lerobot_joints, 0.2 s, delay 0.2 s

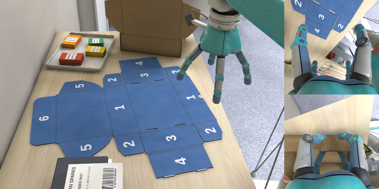R joints 80 63 -64 71 90 -94 -103, 571 -390 52, -1 -1 -100, -61 79 0, 43, tips 0 -28 123, 28 0 123, 0 29 123, -29 0 123. L joints 111 63 -77 99 -65 97 -28, 451 204 209, 0 0 -100, 0 -100 0, 126, tips 0 73 123, 73 0 123, 0 -73 123, -73 0 123. Torso joints 307. Base. Camera 550 752 573, 9 -79 -61, -99 -11 0
{"right_j1.pos": 80.0, "right_j2.pos": 62.7, "right_j3.pos": -63.9, "right_j4.pos": 70.6, "right_j5.pos": 90.3, "right_j6.pos": -94.4, "right_j7.pos": -103.1, "right_grip.pos": 34, "right_thumb_x.pos": 0.0, "right_thumb_y.pos": -28.2, "right_thumb_z.pos": 123.2, "right_index_x.pos": 28.4, "right_index_y.pos": 0.0, "right_index_z.pos": 123.2, "right_middle_x.pos": 0.0, "right_middle_y.pos": 28.7, "right_middle_z.pos": 123.2, "right_ring_x.pos": -28.8, "right_ring_y.pos": 0.0, "right_ring_z.pos": 123.2, "left_j1.pos": 111.2, "left_j2.pos": 63.1, "left_j3.pos": -76.8, "left_j4.pos": 99.4, "left_j5.pos": -65.2, "left_j6.pos": 97.1, "left_j7.pos": -28.2, "left_grip.pos": 100, "left_thumb_x.pos": 0.0, "left_thumb_y.pos": 72.7, "left_thumb_z.pos": 123.1, "left_index_x.pos": 72.8, "left_index_y.pos": 0.0, "left_index_z.pos": 123.1, "left_middle_x.pos": 0.0, "left_middle_y.pos": -72.8, "left_middle_z.pos": 123.1, "left_ring_x.pos": -72.8, "left_ring_y.pos": 0.0, "left_ring_z.pos": 123.1, "t1.pos": 307.3, "forward.pos": 0.0, "left.pos": 0.0, "turn_left.pos": 0.0}

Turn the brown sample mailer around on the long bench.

{"right_j1.pos": 80.0, "right_j2.pos": 62.7, "right_j3.pos": -63.8, "right_j4.pos": 70.6, "right_j5.pos": 90.3, "right_j6.pos": -94.3, "right_j7.pos": -103.0, "right_grip.pos": 23, "right_thumb_x.pos": 0.0, "right_thumb_y.pos": -20.7, "right_thumb_z.pos": 123.2, "right_index_x.pos": 21.0, "right_index_y.pos": 0.0, "right_index_z.pos": 123.2, "right_middle_x.pos": 0.0, "right_middle_y.pos": 21.3, "right_middle_z.pos": 123.2, "right_ring_x.pos": -21.4, "right_ring_y.pos": 0.0, "right_ring_z.pos": 123.1, "left_j1.pos": 111.2, "left_j2.pos": 63.1, "left_j3.pos": -76.8, "left_j4.pos": 99.4, "left_j5.pos": -65.2, "left_j6.pos": 97.1, "left_j7.pos": -28.2, "left_grip.pos": 100, "left_thumb_x.pos": 0.0, "left_thumb_y.pos": 72.7, "left_thumb_z.pos": 123.1, "left_index_x.pos": 72.8, "left_index_y.pos": 0.0, "left_index_z.pos": 123.1, "left_middle_x.pos": 0.0, "left_middle_y.pos": -72.8, "left_middle_z.pos": 123.1, "left_ring_x.pos": -72.8, "left_ring_y.pos": 0.0, "left_ring_z.pos": 123.1, "t1.pos": 307.4, "forward.pos": 0.0, "left.pos": 0.0, "turn_left.pos": 0.0}
